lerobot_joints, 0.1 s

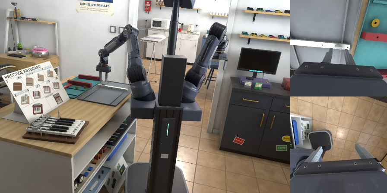R joints 32 -9 2 104 -18 76 -27, 286 -426 1108, 0 0 -100, 0 -100 0, 110. L joints -9 42 -62 94 27 52 106, 419 459 920, 0 0 -100, 31 95 0, 38. Torso joints 535. Base. Camera -1565 268 1544, 93 -8 -35, -5 -100 8
{"right_j1.pos": 31.9, "right_j2.pos": -9.0, "right_j3.pos": 2.0, "right_j4.pos": 103.8, "right_j5.pos": -17.5, "right_j6.pos": 75.6, "right_j7.pos": -26.9, "right_grip.pos": 100, "left_j1.pos": -9.0, "left_j2.pos": 41.5, "left_j3.pos": -62.3, "left_j4.pos": 93.7, "left_j5.pos": 27.1, "left_j6.pos": 52.0, "left_j7.pos": 105.7, "left_grip.pos": 35, "t1.pos": 535.4, "forward.pos": 0.0, "left.pos": 0.0, "turn_left.pos": 0.0}

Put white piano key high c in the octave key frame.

{"right_j1.pos": 31.9, "right_j2.pos": -8.9, "right_j3.pos": 2.0, "right_j4.pos": 103.8, "right_j5.pos": -17.5, "right_j6.pos": 75.6, "right_j7.pos": -26.9, "right_grip.pos": 100, "left_j1.pos": -7.5, "left_j2.pos": 42.8, "left_j3.pos": -61.0, "left_j4.pos": 93.5, "left_j5.pos": 27.7, "left_j6.pos": 51.4, "left_j7.pos": 104.8, "left_grip.pos": 35, "t1.pos": 535.4, "forward.pos": 0.3, "left.pos": -0.1, "turn_left.pos": 0.0}
